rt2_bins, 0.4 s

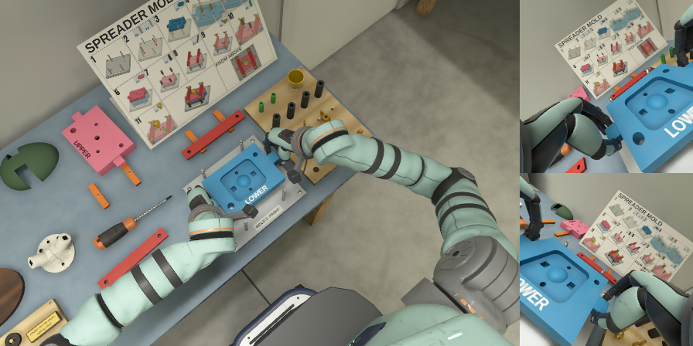R 453 -218 83, 0 21 -98, 100 0 0, 11, tips 13 22 104, 13 53 105, 6 38 53. L 454 -42 82, 0 -21 -98, -100 -1 0, 18, tips 13 -23 104, 18 -54 106, 3 -53 106. Base. Camera 194 33 959, 27 -22 -94, -64 -77 0

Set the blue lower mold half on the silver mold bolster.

0 130 129 118 129 124 131 255 129 129 128 128 128 128 128 128 128 128 129 119 130 124 130 244 128 128 128 128 128 128 128 128 128 128 128 128
